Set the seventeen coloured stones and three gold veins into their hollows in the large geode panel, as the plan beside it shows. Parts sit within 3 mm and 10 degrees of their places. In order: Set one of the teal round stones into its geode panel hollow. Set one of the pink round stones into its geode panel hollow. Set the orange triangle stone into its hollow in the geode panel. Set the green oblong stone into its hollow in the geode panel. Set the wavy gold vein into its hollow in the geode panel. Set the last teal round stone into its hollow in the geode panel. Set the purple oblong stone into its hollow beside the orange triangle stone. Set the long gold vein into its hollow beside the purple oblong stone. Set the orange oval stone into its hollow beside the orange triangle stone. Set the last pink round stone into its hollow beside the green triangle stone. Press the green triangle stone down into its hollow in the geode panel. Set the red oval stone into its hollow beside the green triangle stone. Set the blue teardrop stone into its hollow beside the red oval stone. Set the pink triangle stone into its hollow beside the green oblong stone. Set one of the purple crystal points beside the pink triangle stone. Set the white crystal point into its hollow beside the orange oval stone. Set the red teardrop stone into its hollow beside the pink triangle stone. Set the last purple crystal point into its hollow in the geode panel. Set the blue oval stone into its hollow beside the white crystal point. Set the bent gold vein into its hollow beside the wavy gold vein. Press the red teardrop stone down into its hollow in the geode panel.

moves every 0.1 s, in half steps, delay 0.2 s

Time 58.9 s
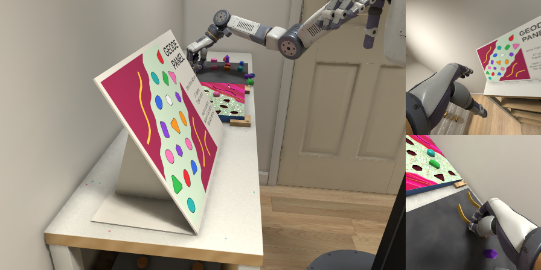C527 R498595583492600497404491472000t515542624i516555625m507543572r490540564l479540558e586557542 L567524395468594487586534537096t515512623i521394624m504394625r487393622l472396602e603457334

R500490500m500500497l500500498
R501480499t502510496m500500497r500500497l500500498
R503462497500498500500
R505452489500494500500m500500497r500501497l500501498
R517460464500486500500
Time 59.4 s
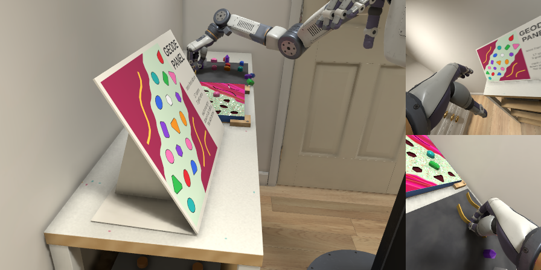C527 R498593583492600497404491472000t515542624i516555625m507544568r490540560l479540554e586556543 L567524395468594487586534537096t515512623i521394624m504394625r487393622l472396602e603457334

R529480434500478500500t501510497m500500497l500501498
R544496401500466500500
R552500381499458499500m500501498r500501499l500501499
R560502370499454499500
R562500365499452499500
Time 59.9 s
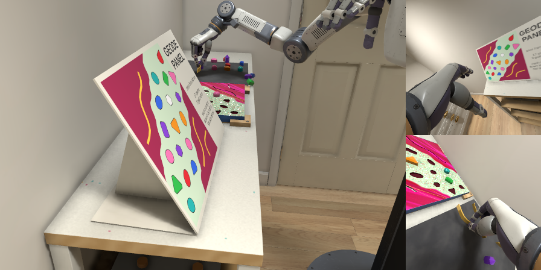C527 R504586571492600497410491458000t515542624i516555625m507544564r490541557l478541551e592561541 L567524395468594487586534537096t515512623i521394624m504394625r487393622l472396602e603457334

R562500365499452499500r499501499e542542465
R560502367497452500500e536536465
R552502381496458499500e538520483
R544502401497464497500e540502502
R529508434497476497500e528500505
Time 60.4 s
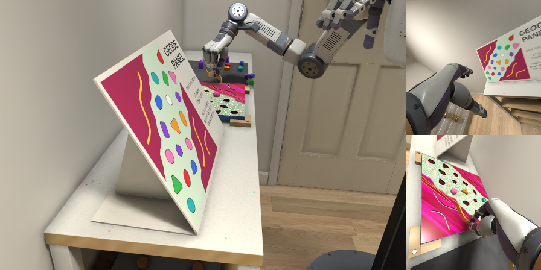C527 R519586539494600495433492427000t515542624i516555625m507545563r490542556l478542551e603572533 L567524395468594487586534537096t515512623i521394624m504394625r487393622l472396602e603457334

R516516466499488499500
R504516487497496500500
R500512497
hold
R500502500
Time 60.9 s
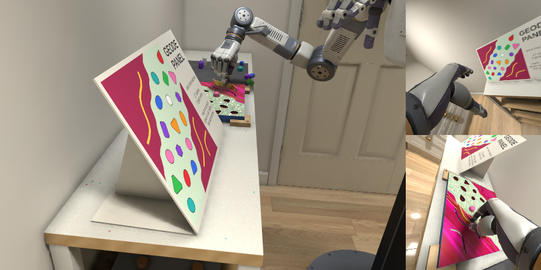C527 R525588524496600493447492416000t515542624i516555625m507545563r490542556l478542551e610573533 L567524395468594487586534537096t515512623i521394624m504394625r487393622l472396602e603457334

hold
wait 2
R500502500
R501502501
R503506503
R503508503500498500500
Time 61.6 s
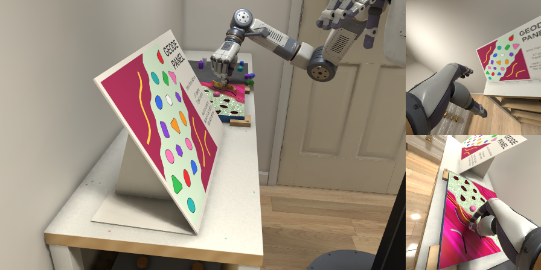C527 R525589524496600492447491416000t515542624i516555625m507545563r490542556l478542551e610573532 L567524395468594487586534537096t515512623i521394624m504394625r487393622l472396602e603457334

R503510500
R501510499
R500508500
hold
R499500499
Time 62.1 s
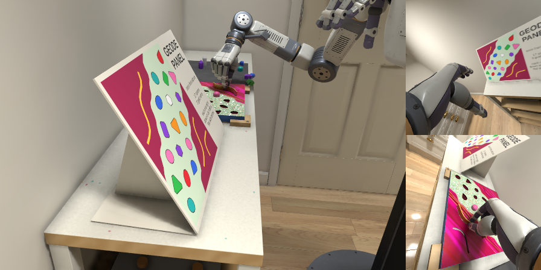C527 R526591524496600492448491415000t515542624i516555625m507545563r490542556l478542551e611573532 L567524395468594487586534537096t515512623i521394624m504394625r487393622l472396602e603457334

R497500497
R497500500
R500502503
R503502503
R504500501
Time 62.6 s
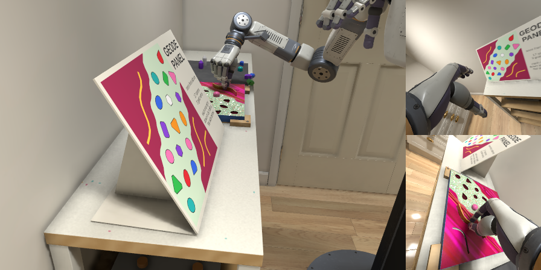C527 R526592524496600492448491415000t515542624i516555625m507545563r490542556l478542551e610573532 L567524395468594487586535537096t515512623i521394624m504394625r487393622l472396602e603457334

R504500498
R501500496
R497500497
R496500499
hold
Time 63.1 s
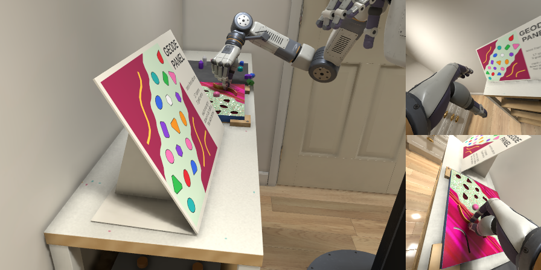C527 R526592524496600492448491415000t515542624i516555625m507545563r490542556l478542551e611574532 L567524395468594487586534537096t515512623i521394624m504394625r487393622l472396602e603457334

R501500501
hold
hold
hold
Rt501505498i501495498
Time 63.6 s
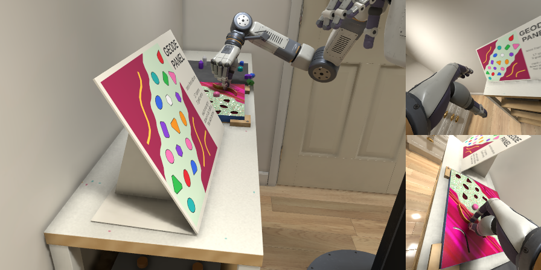C527 R526592524496600492448491415000t515542624i516555625m507545563r490542556l478542551e611573532 L567524395468594487586534537096t515512623i521394624m504394625r487393622l472396602e603457334

Rt499500500i500499500
Rt500498500i500502500
R500498500t500496500i499504500
R500492500t500492500i499506500m500500502r500499502l500499501
R500482500m500497504r501497503l501498505
R501466501501500501500i500502500m500499507r500499506l500499503
R507456507503498503500t501494500i500504500m500500504r500499504l501498505
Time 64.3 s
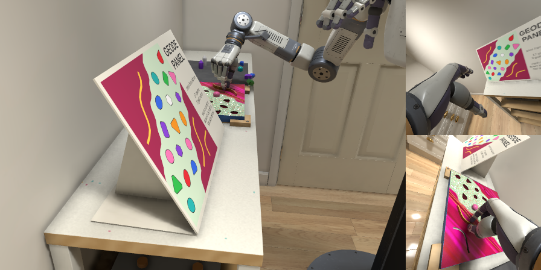C527 R526591524496600492448491415001t514536624i516560625m507545564r490541557l478542552e611573532 L567524395468594487586534537096t515512623i521394624m504394625r487393622l472396602e603457334

R523464525506496511500t501489500i500510500m500500503r500500503l500499504
R542480546509492522500i499510500m500500502r500500502
R568492570512486534500t500493500r500500502
R584498588515480542500m499500504r500500502l501500502
R592502598515480548500r500500502
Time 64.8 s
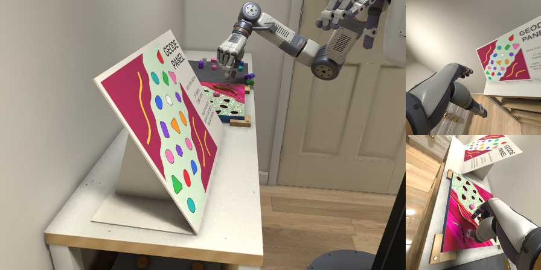C527 R531584531485599497452490413018t515524625i515571625m507543570r490540563l478539558e614572534 L567524395468594487586534537096t515512623i521394624m504394625r487393622l472396602e603457334

R590506597514480549500r500500502e596490486
R574510581511484541500e575488491
R553514561508488530500m500501501
R528524535505492515500
R512532514503496506500
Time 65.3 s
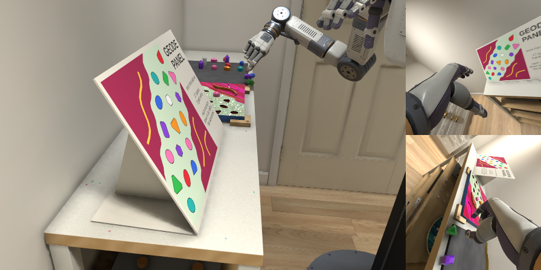C527 R549584551452588502470485406021t515522624i515572625m506543573r490540565l479539560e637571530 L567524395468594487586534537096t515512623i521394624m504394625r487393622l472396602e603457334

R503528503
R500518500
hold
hold
hold
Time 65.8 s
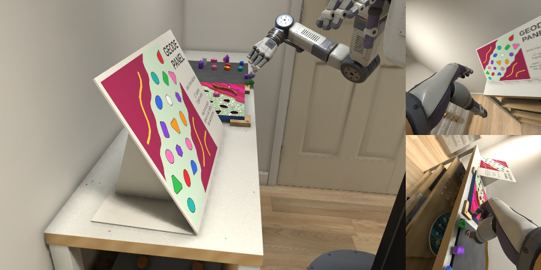C527 R553589556445584502474485404021t515522624i515572625m506544574r490540566l479539560e639572528 L567524395468594487586534537096t515512623i521394624m504394625r487393622l472396602e603457334

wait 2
R500502500500498497500
R501506499500496494500
R501514499500494494500
R501520499500496494500
R500524497
R500524497500498497500
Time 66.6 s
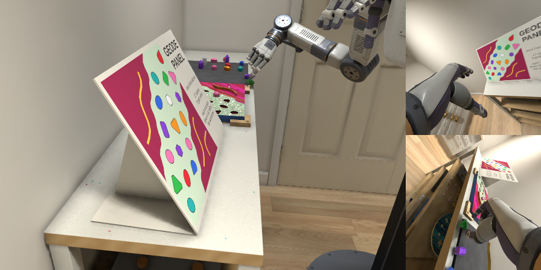C527 R553591556448585501476486404021t515522624i515572625m506544574r490540566l479539560e639572529 L567524395468594487586535537096t515512623i521394624m504394625r487393622l472396602e603457334

R500518497
R499510499500500500500t500505500i500495500
hold
Rt500505500i500495500
Rt500505500i500495500
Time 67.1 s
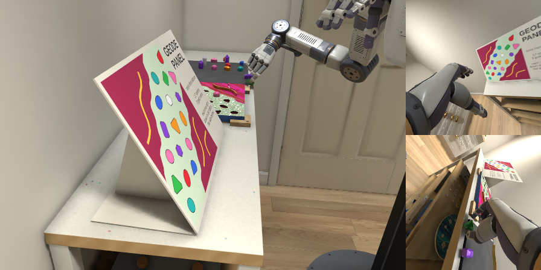C527 R553596555450586500477487404020t515523624i515572625m506544574r490540566l479539560e639572529 L567524395468594487586534537096t515512623i521394624m504394625r487393622l472396602e603457334

Rt500504500i500495500
Rt500502500i500495500
Rt500503499i500496499
Rt500508498i501492498m500500497r500501498l500500498
R500500500t501512496i502489496r500500497
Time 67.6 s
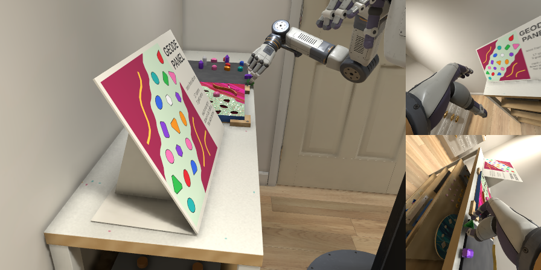C527 R553596555449586500477486404012t515528625i515566626m506544574r490540566l479539560e639572529 L567524395468594487586535537096t515512623i521394624m504394625r487393622l472396602e603457334

R500492500i502490497m500500497l501500497
R500480500t501513497i502488497m500500497r500500497
R499460499m500500497r500500497l501501497
R496446493500502500500t501512497m500500497
R489450476498514496500m500500497r500500497l500500498
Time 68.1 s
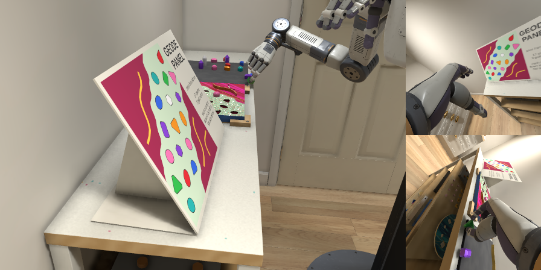C527 R553593555450586500477487404010t515529624i516565625m506544570r490540562l479539557e639572529 L567524395468594487586534537096t515512623i521394624m504394625r487393622l472396602e603457334

R479466455498526490500m500500497l500500498
R464484425497544486500
R452494402495556485500m500500497r500501498l500501498e498538438
R445498387492566482500t500505499l500501498e487544427
R442498387490568482500t500502500i500498500m500501498e473540433
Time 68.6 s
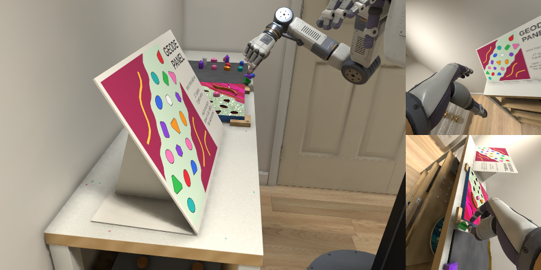C527 R549585547455589507460488409000t516537622i517557624m506544566r490540559l479540554e639573527 L567524396468594487586535537096t515512623i521394624m504394625r487393622l472396602e603457334

R451498404490558488500t499495503i499504503m500500510r500500509l500498507e478526457
R473498450494530494500t499497503i499503503
Rt499498502i499501502
Rt500503500i500496500
Rt500505500i501494500
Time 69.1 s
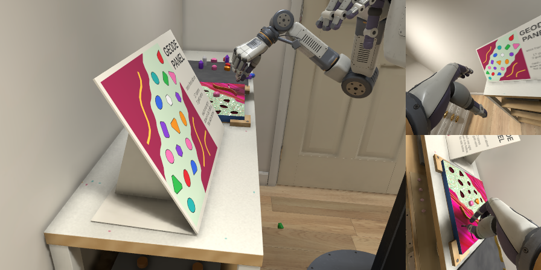C527 R538584524474595519422490438000t515537624i516557626m506544573r490540565l478539558e635581514 L567524395468594487586534537096t515512623i521394624m504394625r487393622l472396602e603457334

hold
Rt500504500
R500500500t501505498i501494498r500500499
Rt501506498i501492498m500500497r500500497l501501498
Rt500504498i500493498
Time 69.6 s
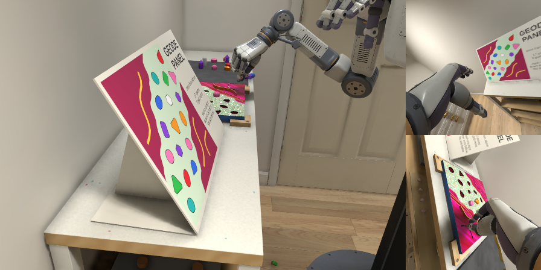C527 R538584524473595519422490438000t515540625i517553626m506544574r490541566l478539559e635581514 L567524395468594487586534537096t515512623i521394624m504394625r487393622l472396602e603457334

Rm500500497r500500497l501500497
Ri501495498m500500497r500500497l500500498
Rm500500497
R500498500l500501499
R500494500i501496499
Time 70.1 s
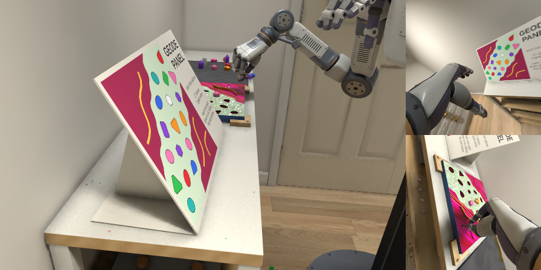C527 R538584524473595518422490438000t515540624i517551625m506544570r491541562l479539556e635581515 L567524395468594487586534537096t515512623i521394624m504394625r487393622l472396602e603457334

R500484500r499501499
R500464500
R499446501500502500500t500504499
R499438513497508497500t500499500i499501500m500500501r500500501l500500501
R499446527494514494500t500490500i498512501m500500504r500499503l500500502
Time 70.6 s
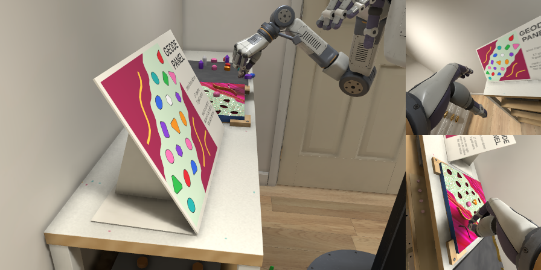C527 R538580524473595518422490438000t515540624i517551626m506544568r490541561l479540555e634580516 L567524395468594487586534537096t515512623i521394624m504394625r487393622l472396602e603457334

R497464552488528489500t500484500i498521501m500500505r500499505l500500503
R495484578484542485500i498518500m500500505r500499503l500500502e463490528
R496496598478550482500t500491500r500500502e461490524
R497500605474554484500r500500501l500499501
R498498595476550488500t500499500
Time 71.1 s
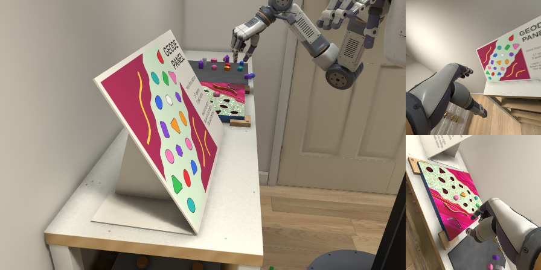C527 R538570536485598514409492458016t515525624i515568626m506544574r490540565l478540558e626577525 L567524395468594487586535537096t515512623i521394624m504394625r487393622l472396602e603457334

R499498579481542491500
R500500550489528495500l501500501
R499500527494514497500
R500500508499506499500
hold
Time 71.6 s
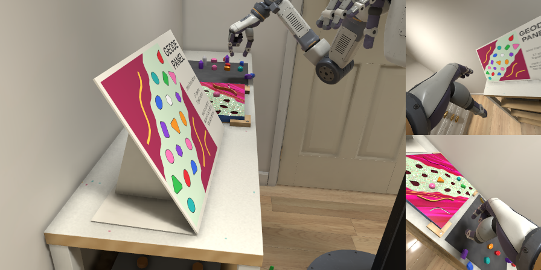C527 R538570555496600500400496493018t515524624i515570626m506544575r490540566l478539559e619575530 L567524395468594487586535537096t515512623i521394624m504394625r487393622l472396602e603457334

hold
hold
hold
R502500510500502500500t500501500
R505500524500508500500
R512500561500518500500
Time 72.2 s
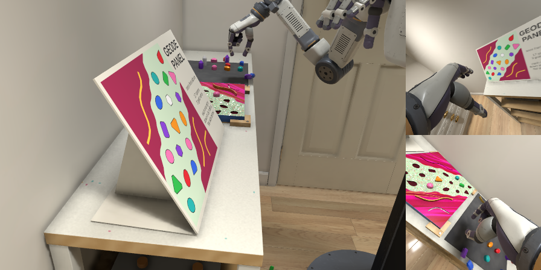C527 R538570555497600500400497494018t515524624i515570626m506544575r490540566l479539560e618574530 L567524395468594487586534537096t515512623i521394624m504394625r487393622l472396602e603457334

R518500594500530500500t500499500i500501500
R525500628500542500500t500499500
R528504642500546500500
R526514638501544501500
R523528618503540500500
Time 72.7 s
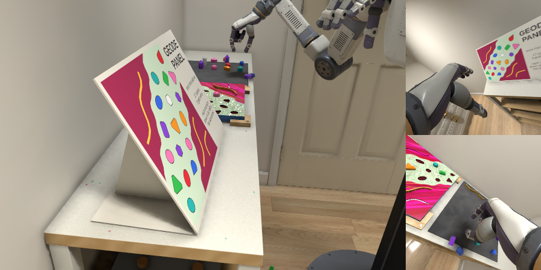C527 R542570576497600500402497518019t515524624i515571626m506544575r490540566l479539560e618572534 L567524395468594487586535537096t515512623i521394624m504394625r487393622l472396602e603457334

R516550582503528500500
R510566545501516499500
R505572518
R502564504
R500544500
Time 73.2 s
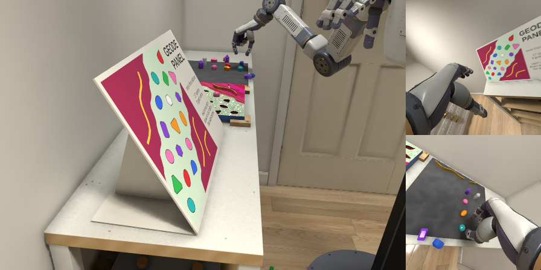C527 R546579598497600501409497540019t515523624i515571626m506544575r490540566l479539560e618570536 L567524395468594487586535537096t515512623i521394624m504394625r487393622l472396602e603457334

R500526500
hold
hold
hold
hold
